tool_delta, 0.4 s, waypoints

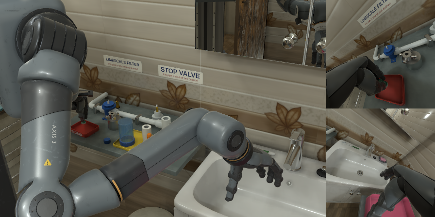R 173 603 715, 0 100 1, 82 0 57, 96, tips 17 -13 122, 29 106 123, 6 107 125, -18 107 121. L -353 753 1344, -1 100 1, -4 1 -100, 4, tips 16 -36 123, 24 -56 125, 6 -56 124, -13 -42 58. Base. Camera 819, -2 48 88, 100 5 0

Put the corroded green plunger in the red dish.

R500500500 L501500529500500500496t501494499i500504498m500503499r500500500 B500500500
